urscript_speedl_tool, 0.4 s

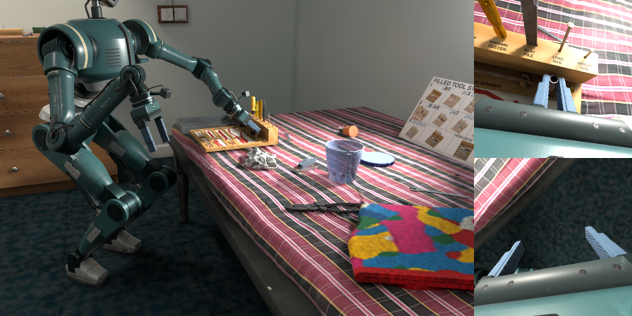R -233 397 1217, 32 94 -12, -15 -8 -99, 110. L 83 510 1760, 69 68 23, 33 -1 -94, 15. Base. Camera 575, 0 34 94, 100 0 0

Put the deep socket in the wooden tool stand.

speedl(in_tool([0.000, 0.000, 0.000, 0.00, 0.00, 0.00]), a=5) # right
rq_move(0) # right
speedl(in_tool([-0.005, 0.002, -0.005, 0.00, 0.00, 0.00]), a=5) # left
rq_move(254) # left
set_base([0.000, 0.000, 0.000])
